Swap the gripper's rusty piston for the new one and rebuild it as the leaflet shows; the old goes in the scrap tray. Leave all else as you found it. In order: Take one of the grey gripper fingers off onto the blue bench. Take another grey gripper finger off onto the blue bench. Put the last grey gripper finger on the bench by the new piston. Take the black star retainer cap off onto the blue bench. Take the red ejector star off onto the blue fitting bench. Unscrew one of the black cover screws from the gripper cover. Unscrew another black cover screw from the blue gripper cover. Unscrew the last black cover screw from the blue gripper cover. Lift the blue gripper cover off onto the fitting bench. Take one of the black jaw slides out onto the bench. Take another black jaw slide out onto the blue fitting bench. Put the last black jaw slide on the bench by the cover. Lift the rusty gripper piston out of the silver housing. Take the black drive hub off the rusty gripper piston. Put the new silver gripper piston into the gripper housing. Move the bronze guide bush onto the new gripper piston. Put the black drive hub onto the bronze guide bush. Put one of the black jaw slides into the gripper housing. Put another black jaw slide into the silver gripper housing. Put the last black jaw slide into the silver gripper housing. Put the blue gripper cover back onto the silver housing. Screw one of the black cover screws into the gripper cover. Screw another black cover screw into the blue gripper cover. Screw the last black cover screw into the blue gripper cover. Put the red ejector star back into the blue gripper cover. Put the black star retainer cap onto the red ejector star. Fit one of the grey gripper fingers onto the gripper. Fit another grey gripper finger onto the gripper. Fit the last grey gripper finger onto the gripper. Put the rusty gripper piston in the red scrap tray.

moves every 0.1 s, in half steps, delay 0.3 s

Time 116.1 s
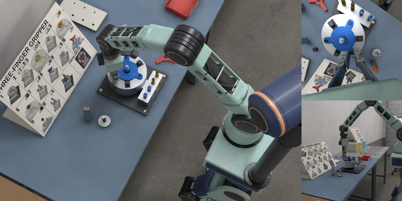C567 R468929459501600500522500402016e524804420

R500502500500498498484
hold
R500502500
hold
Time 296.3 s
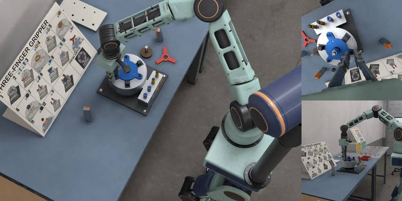C567 R468929459500600500447500415016e546820465

R500500500500522500500
R500500500500560500500
R500500500500586500500e491482483
R500500500500592500500
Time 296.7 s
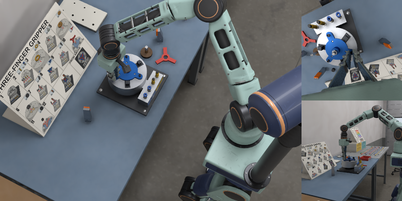C567 R468929459500600500446500416009e546820465

R500500500500594500500
R500500500500596500500
R500500500500470500500
hold
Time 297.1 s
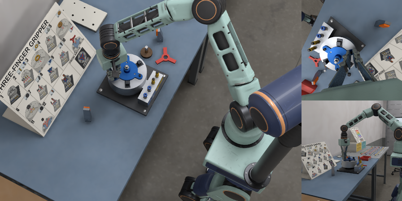C567 R468929459500600500407500464009e545816461

hold
hold
hold
R498500500500540500500
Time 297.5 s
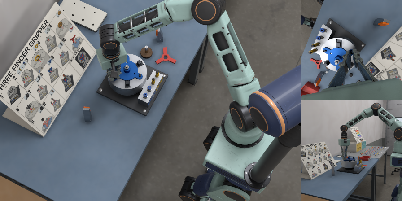C567 R468929459500600499408500460009e544816460

R498500500500580500500
R498500500502594498500e486482475
R498500498502594498500
R498500500500594500500
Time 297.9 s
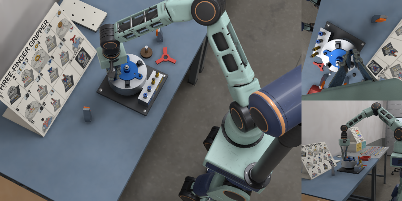C567 R468929459500600499402500479009e544815459

R498500500500596502500
R498500500500596502500
R498500500500594500500
R498500500500596500500
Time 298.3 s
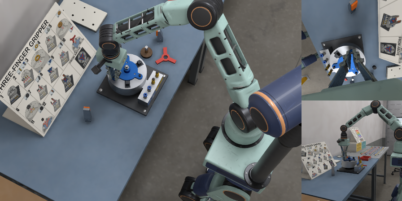C567 R468929459501600500412501547009e541811454

R498500502500596500500
R498500502502594500500e488490477
R500500502502586500500
R500500502500554500500
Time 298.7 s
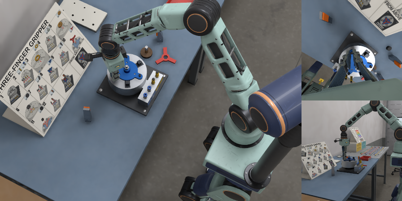C567 R468929459500600499465501594009e538807447

R500500502500520500500
R500500502500504500500
hold
R500500502500500500514
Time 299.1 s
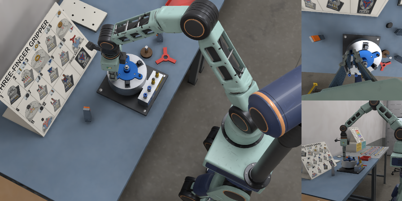C567 R468929459501600500514500599009e536806443

R500500502500500500507
hold
hold
R500496498
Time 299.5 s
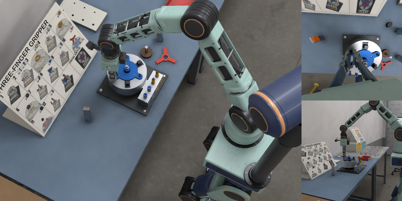C567 R468929459500600500515500599014e536806443

R502482498
R504464500500496500509
R516450501500486500500
R534444502500478500500
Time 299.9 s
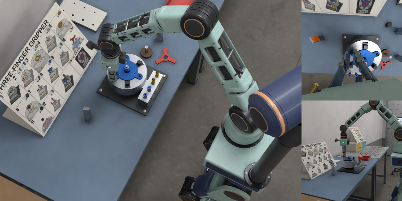C567 R468928459501600500515500599016e536806443

R560454502500470500500
R580472503500468500500
R586498504500468498500
R576522503500470498500
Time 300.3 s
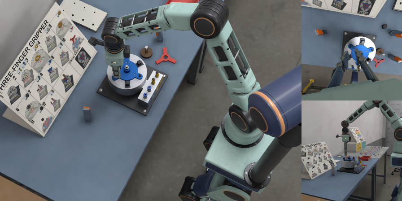C567 R473918459500600500503500600025e543800441

R550546503500474498500
R528556500500480500500
R510548501500488500500
R504532500500490498500
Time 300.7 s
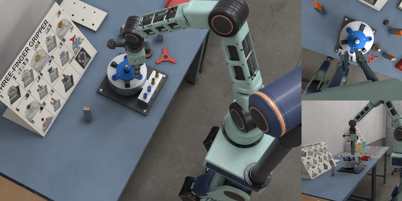C567 R490919460500600500480500598025e554793438

R500514500500460498500
R498504500500422500500
R500500500500404500500e522514535
R500500500500402500500
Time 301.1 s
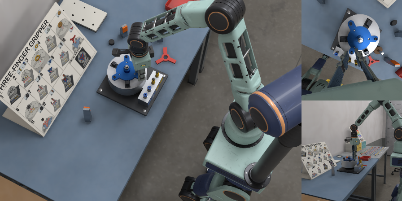C567 R492928460501600500467500594025e553796442

R500500502500402500500
R500500500500402500500
R500500500500400500500
R500500500498400500500
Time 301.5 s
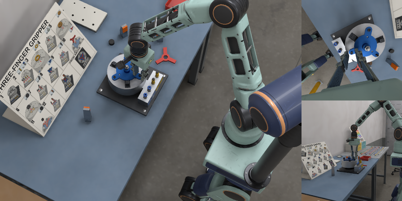C567 R492928460500600500414500551025e556799448

R500500500500402500500
R500500500500402500500
R500500500500402500500e520528535
R500502500500408500500
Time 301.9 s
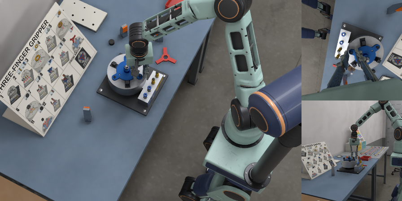C567 R492928460500600500402500479025e560803455

R500502500500442500500
R500500500500480500500
hold
hold
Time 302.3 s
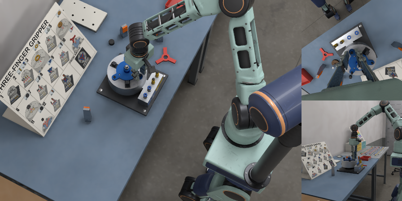C567 R492928460500600500438500422025e564808462

R500500500500500500475
hold
hold
hold
R500500500
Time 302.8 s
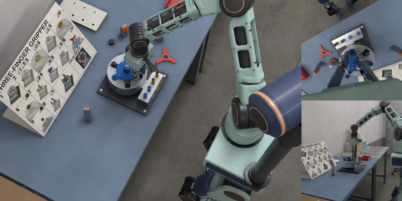C567 R492928460500600500441500420025e565808463

hold
R500500500500508500500
R500500500500546500500
R500500500500584500500
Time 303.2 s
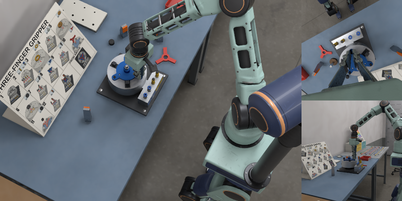C567 R492928460500600500441500420008e565808463

R500500500500604500500
R500500500500608500500
R500500500500608500500e480480469
R500500500500606498500
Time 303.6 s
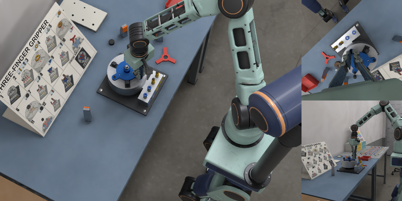C567 R492928460500600500418500443008e563806460

R498500500500608498500
R498500498500608500500
R498500498502608500500
R498500500502608500500
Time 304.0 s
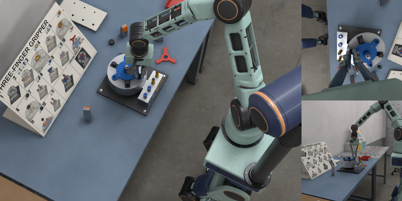C567 R492928460500600499402500519008e559801453

R498500500500608500500
R498500500500608500500
R498500500500608500500
R498500500500606500500e484494477
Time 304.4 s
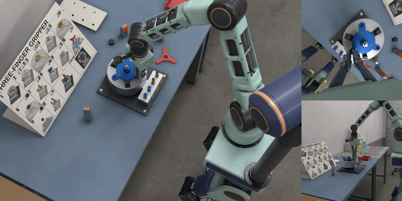C567 R492928460500600500446501584008e554797445

R498500500500608500500
R498500500500606500500
R498500500502608500500
R498500500502606500500
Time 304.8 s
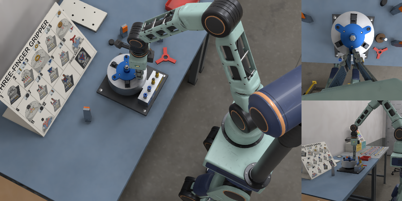C567 R493928460500600499525501597008e550795439

R498500502500608500500
R498500502500606500500
R498500502500606500500
R498500502502608500500
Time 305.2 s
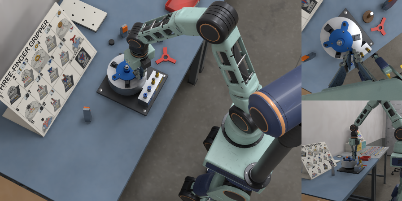C567 R493928460500600500587500550008e546794432

R498500502502608500500e485500479
R500500502500608500500
R500500502500608500500
R500500500500600498514
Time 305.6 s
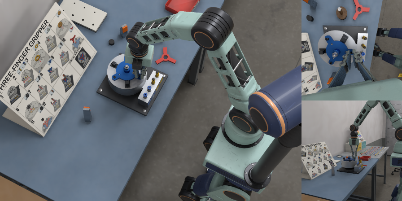C567 R493928460501600499596499472008e542793427

R500500500502562498508
R500500500502522500500
hold
R500500500500492500500
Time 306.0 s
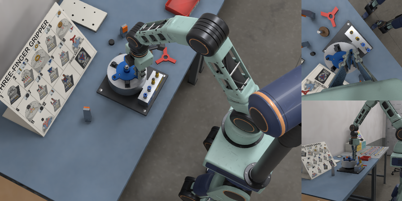C567 R493928460501600499548499412008e539794423

R500500500500454500500
R500502500500414500500
R502500500500396500500
R500500500500392500500
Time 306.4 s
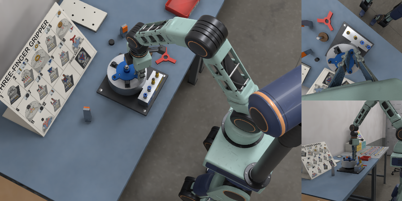C567 R492928460501600500541500409016e539793422

R500500500500390500500
R500500500500392500500e520502531
R500500500500392500500
R502500500498392500500
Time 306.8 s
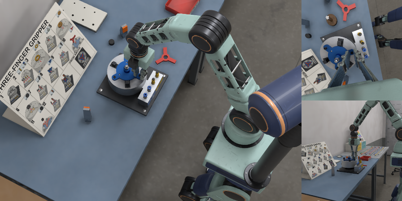C567 R492928460500600500590500457016e542793426

R500500500498394500500
R500500500500394500500
R500500500500392500500
R500500500500392500500
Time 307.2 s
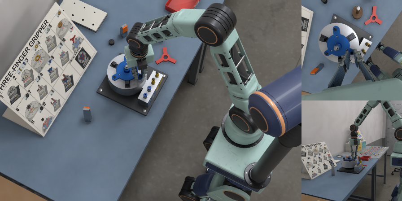C567 R492928460500600500593500536016e546794432

R500500502500392500500e520508533
R500500500500392500500
R500500500500394500500
R500500498500392500500
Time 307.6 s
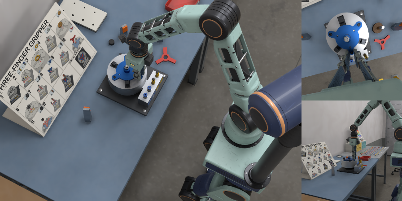C567 R492928460500600500539500592016e549795437

R500502500500392500500
R500502500500394500500
R500500500498394500500e525518536
R500500500498394500500
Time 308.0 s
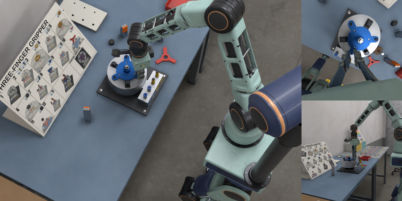C567 R492928460501600500460500592016e553797444

R500500502500392500500
R500500500500392500500
R500500498500392500500
R500500500500394500500e525528538
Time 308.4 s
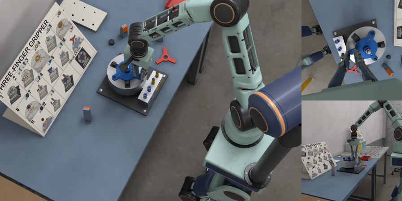C567 R492928460500600499406501535016e558800451

R500500500500392500500
R500502502498398500500
R500500500498438500500
R498500500500478502500
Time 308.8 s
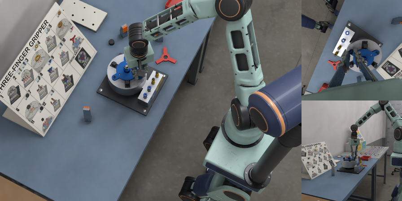C567 R492928460501600500410500457016e562805458

hold
hold
R500500500500502500484
hold
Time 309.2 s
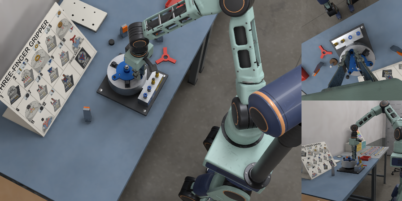C567 R492928460500600499441500420016e565809463

hold
hold
R500500500500506500500
R500500498500544500500
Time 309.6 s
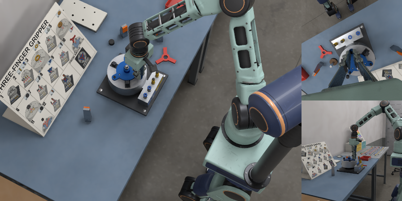C567 R492928460500600500440500420009e565809463

R500500498500584498500
R500502498500604498500
R500502498500610500500
R500502498500608500500
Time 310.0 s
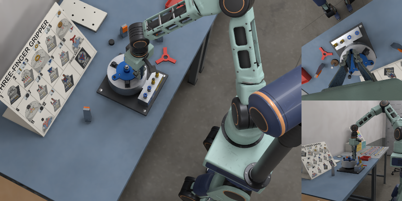C567 R492928460500600500430500429008e564808461

R500502498500606500500e480480471
R500502498500608500500
R498502498500608500500
R498502498500608498500
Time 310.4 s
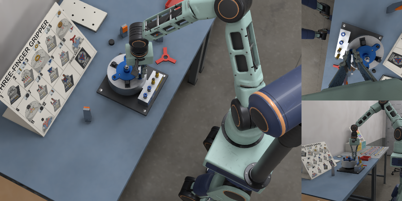C567 R492928460500600499400500499008e560802454

R498502498500608498500
R498502498500608500500
R498502498500608500500
R498502498500608500500
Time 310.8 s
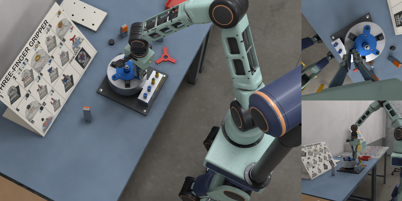C567 R493928460500600499430501572008e555798447

R496502500502606500500e484494475
R496502500502608500500
R496500500500608500500
R498500500500608500500
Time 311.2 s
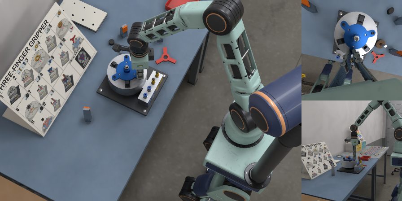C567 R493928460501600499504501600008e551795440

R498502500500606500500
R498502502502606500500
R498502502502608500500
R498502502502606500500
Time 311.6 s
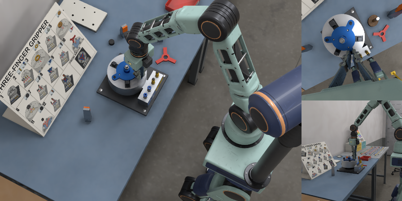C567 R493928460501600499575500566008e547794435

R498502502500606500500
R500502502500608500500
R500502502502608500500
R500502502502608500500
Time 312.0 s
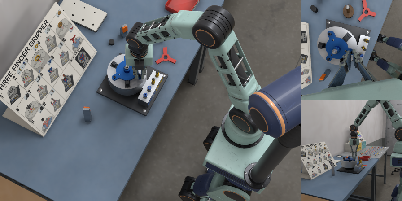C567 R493928460501600499600499492008e543794429

R500500502502600498514e485500481
R500500502500564498508
hold
hold
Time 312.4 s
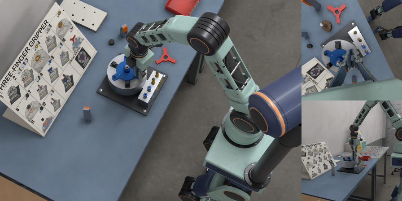C567 R492928460500600500563499423008e540794423

R500500498502492500500
R500500498500454500500
R500500500500414500500
R502500502500398500500
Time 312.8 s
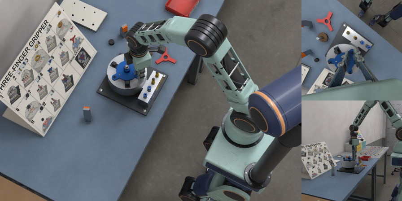C567 R492928460501600499539499408016e538794422

R500500500500394500500
R500500500500392500500
R500500500498392500500
R500502500498392500500
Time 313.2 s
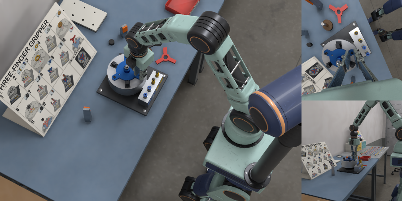C567 R493928460501600500580499440016e541793425

R500500500500394500500e522504531
R500500500500392500500
R500500500498392500500
R500500500498394500500
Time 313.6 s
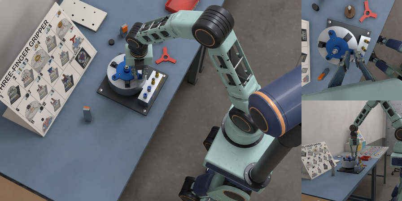C567 R492928460501600500599499516016e544794430

R500500500500394500500
R500500500500392500500
R500500500498394500500
R500500500498392500500
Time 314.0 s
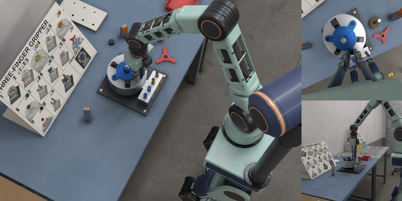C567 R492928460501600500557500582016e548795436

R500500500500392500500
R500502500500394500500e522514535
R500500500500394502500
R500500502498394502500
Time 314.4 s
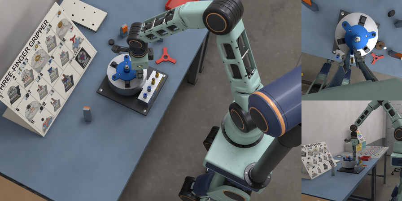C567 R492928460501600499479501598016e552796442

R500500500500392500500
R500502500500392500500
R500500500500392500500
R500500500500394500500
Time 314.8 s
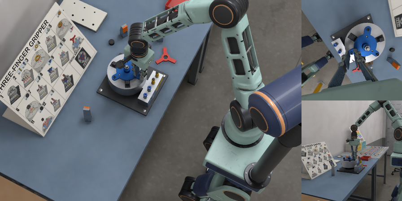C567 R492928460500600499415500553016e557799449

R500500500500392500500e523528539
R500500500500392500500
R500500500500400500500
R500500498500438500500
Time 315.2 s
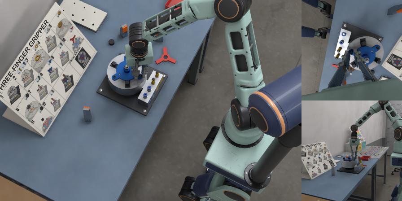C567 R492928460500600500403500476016e561804456

R500502500500478500500
hold
hold
R500500498498502500484
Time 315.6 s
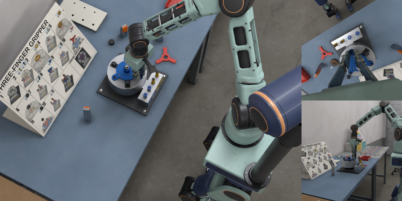C567 R492928460500600500439500421016e565809463

hold
hold
hold
hold
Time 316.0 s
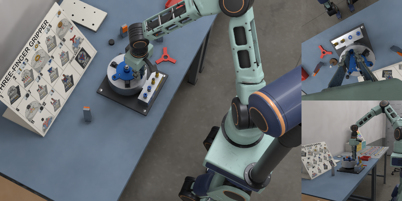C567 R492928460500600499440500420016e565809463

hold
R498500500500508500500
R500500500500544500500
R500500500500584500500
